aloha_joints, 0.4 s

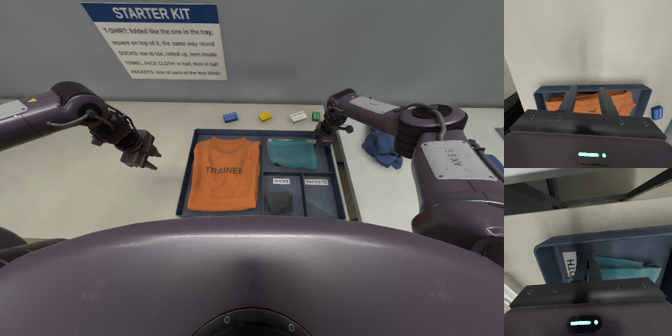R joints 75 28 -113 44 -57 10 24, 591 -322 21, 2 -1 -100, -100 4 -2, 4. L joints 108 75 -123 114 -70 -6 32, 418 353 181, 9 1 -100, 99 -10 9, 40. Torso joints 846. Base. Head 0 63. Camera 119 1 717, 45 0 -89, 0 -100 0
[1.885, 1.306, -2.147, 1.990, -1.216, -0.099, 0.553, 0.37, 1.301, 0.496, -1.968, 0.763, -1.002, 0.177, 0.415, 0.04, 0.846, 0.000, 0.000, 0.000, -0.001, 1.100]

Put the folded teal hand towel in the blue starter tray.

[1.885, 1.305, -2.147, 1.989, -1.216, -0.099, 0.553, 0.37, 1.294, 0.460, -1.976, 0.706, -1.003, 0.200, 0.403, 0.06, 0.846, 0.000, 0.000, 0.000, 0.001, 1.099]
